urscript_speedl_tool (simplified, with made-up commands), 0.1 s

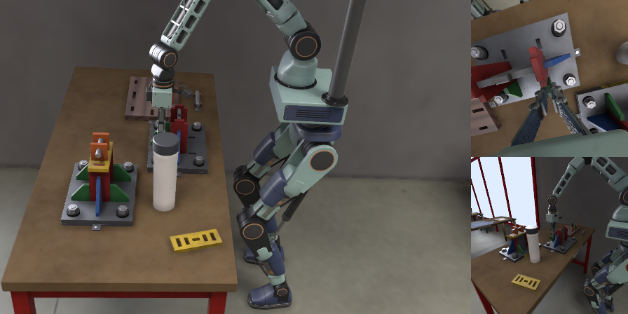R -147 997 1555, 0 100 0, 8 0 -100, 9. Base. Camera 1839, 6 56 82, 99 -10 0

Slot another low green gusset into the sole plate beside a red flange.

speedl(in_tool([0.003, 0.001, 0.005, 0.00, 0.00, 0.00]), a=5)
rq_move(255)
set_base([0.000, 0.000, 0.00])
